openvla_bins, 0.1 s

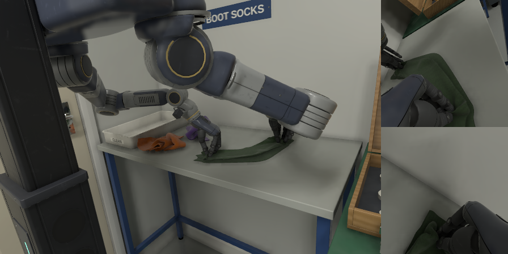R 343 44 973, 16 93 33, 72 -34 60, 0, tips 14 41 126, 22 52 126, 4 53 126, -13 47 121, -28 49 110. L 69 94 917, 4 95 31, -97 -3 23, 0, tips 14 -40 125, 22 -51 126, 3 -51 125, -12 -47 122, -27 -49 110. Base. Camera 384, -11 -95 -29

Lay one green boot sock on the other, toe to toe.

129 128 129 128 128 128 0 128 119 130 129 135 130 128 134 129 128 134 129 127 133 129 127 128 128 128 128 128 0 127 137 131 129 120 130 128 121 129 128 122 129 127 124 129 128 128 128
